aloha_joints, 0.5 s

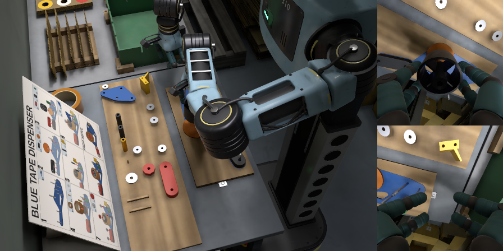R joints 77 71 -106 130 -112 72 -41, 334 -243 108, 0 0 -100, 26 -97 0, 36, tips 19 -26 110, 19 26 110, -19 25 110, -19 -25 110. L joints 76 11 -102 109 -108 81 37, 305 -42 121, 0 0 -100, 43 -90 0, 58, tips 19 36 130, 19 -38 131, -19 -38 131, -19 37 131. Torso joints 831. Base. Camera 525 728 1063, -15 -59 -79, -97 26 -1
[1.331, 0.184, -1.781, 1.904, -1.882, 1.411, 0.640, 0.52, 0.019, 0.036, 0.130, 0.019, -0.038, 0.131, -0.019, -0.038, 0.131, -0.019, 0.037, 0.131, 1.348, 1.234, -1.855, 2.273, -1.963, 1.251, -0.718, 0.32, 0.019, -0.026, 0.110, 0.019, 0.026, 0.110, -0.019, 0.025, 0.110, -0.019, -0.025, 0.110, 0.831, 0.000, 0.000, 0.000]

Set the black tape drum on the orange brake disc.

[1.317, 0.181, -1.796, 1.890, -1.899, 1.396, 0.636, 0.38, 0.019, 0.016, 0.126, 0.021, -0.005, 0.123, -0.017, -0.005, 0.122, -0.017, 0.006, 0.123, 1.348, 1.234, -1.855, 2.273, -1.963, 1.251, -0.718, 0.32, 0.019, -0.026, 0.111, 0.019, 0.026, 0.111, -0.019, 0.025, 0.109, -0.019, -0.026, 0.110, 0.831, 0.000, 0.000, 0.000]
